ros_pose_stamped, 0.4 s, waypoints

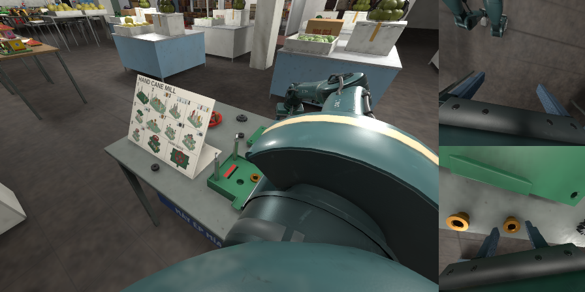R 235 -833 837, 16 -25 -95, 87 50 1, 55. L 300 301 1070, 0 1 -100, 0 100 1, 110. Base. Head -54 41. Camera 79 -68 1314, 44 -61 -66, -81 -58 0
right_pose: {position: {x: 0.2347, y: -0.8330, z: 0.8372}, orientation: {x: 0.495, y: 0.856, z: -0.071, w: 0.132}}
right_gripper: {position: 0.0551}
left_pose: {position: {x: 0.3002, y: 0.3013, z: 1.0704}, orientation: {x: -0.001, y: -1.000, z: -0.004, w: 0.002}}
left_gripper: {position: 0.1100}
base: {forward: 0.0000, left: 0.0000, turn_left: 0.000}
head: {pan: -0.948, tilt: 0.722}

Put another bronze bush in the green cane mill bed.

right_pose: {position: {x: 0.2356, y: -0.8336, z: 0.8322}, orientation: {x: 0.494, y: 0.856, z: -0.072, w: 0.134}}
left_pose: {position: {x: 0.3000, y: 0.3015, z: 1.0702}, orientation: {x: -0.001, y: -1.000, z: -0.004, w: 0.002}}
base: {forward: -0.0001, left: 0.0000, turn_left: 0.000}
